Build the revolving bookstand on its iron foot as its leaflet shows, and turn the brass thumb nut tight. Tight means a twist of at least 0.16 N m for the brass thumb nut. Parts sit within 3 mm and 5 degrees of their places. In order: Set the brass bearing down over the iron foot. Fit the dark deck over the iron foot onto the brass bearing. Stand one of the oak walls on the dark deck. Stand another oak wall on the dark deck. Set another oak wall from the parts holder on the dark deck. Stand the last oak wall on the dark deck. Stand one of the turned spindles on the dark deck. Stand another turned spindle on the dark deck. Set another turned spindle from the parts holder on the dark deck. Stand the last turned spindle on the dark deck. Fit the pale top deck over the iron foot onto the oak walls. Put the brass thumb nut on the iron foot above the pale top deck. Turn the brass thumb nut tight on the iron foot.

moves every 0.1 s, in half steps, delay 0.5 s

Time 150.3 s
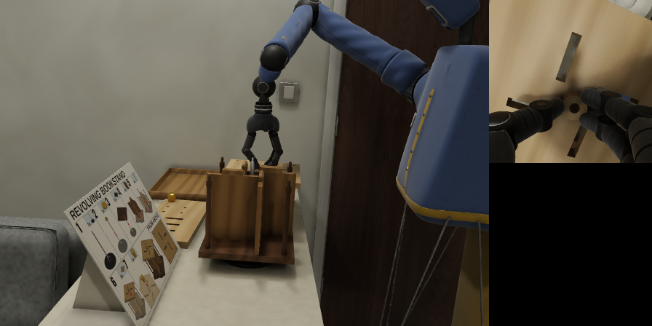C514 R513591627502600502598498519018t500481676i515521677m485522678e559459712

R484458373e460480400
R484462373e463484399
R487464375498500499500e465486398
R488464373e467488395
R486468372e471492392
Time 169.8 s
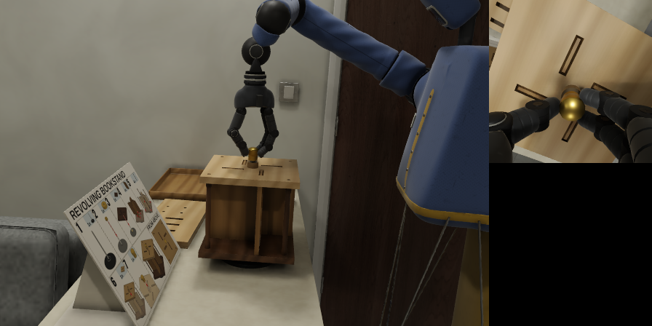C514 R503567557501600500598499522020t500477676i515520678m485519678e533463659

R503498497498588499500e506492507
R504496495499586497500e505494504
R504496495499586497500
R504498495498586499500i500490496m500492497
R504498495500584500500e495510506
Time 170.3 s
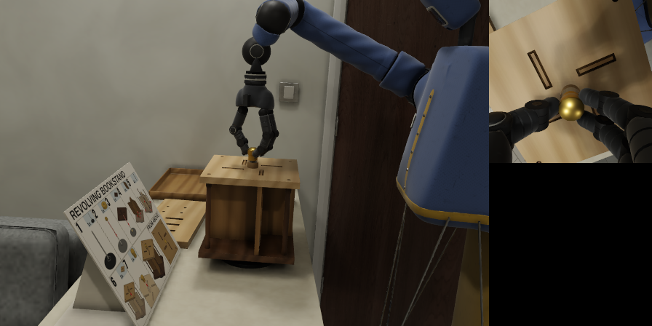C514 R503567557501600499580498440020t500476676i515519678m485519678e533465660

R504496495500584500500e507484499
R504498495498586499500e504492502
R504498495498586499500t500512496i500492497m500494498
R504498495498584499500t500504498i500497499m500498499e490522507
R504498495498584499500t500499500i500501500m500501500e504492500
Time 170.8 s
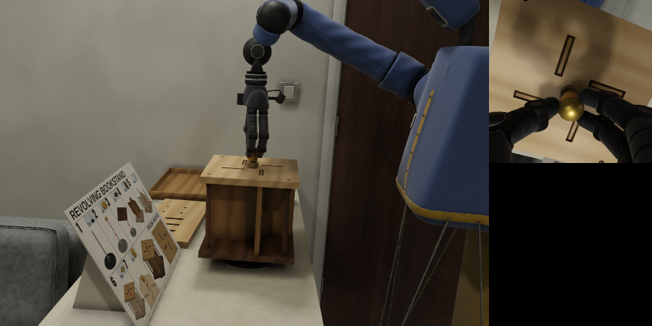C514 R503567558500600497512497401020t500476676i515519678m485518678e532467663

R505498494498562499500t500498500i500502500m500502500e510482498
R504498495500496500500t500497500i500504500m500503500e509484495
R501500498502434501500t500497500i500504500m500503500e507484494
R499498497502408501500t500497500
R501498498502404501500i500502500e510478492
